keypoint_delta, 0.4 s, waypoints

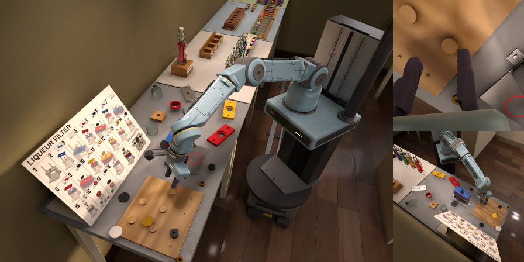R -89 751 560, -32 93 -19, -46 2 89, 42. Base. Camera 1689, 1 69 72, 100 -1 0

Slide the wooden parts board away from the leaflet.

R504563494501501499492497494 B500500500
